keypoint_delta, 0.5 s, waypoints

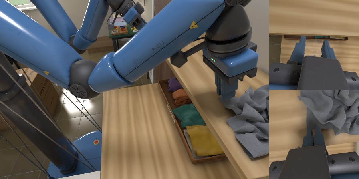R 197 245 260, 31 95 4, 15 -1 -99, 7. L 46 216 606, 67 74 0, 0 0 -100, 40. Base. Camera 668, -5 65 76, 100 8 0

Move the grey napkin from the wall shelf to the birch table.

R542521511452510498454510489 L500500500 B500500500
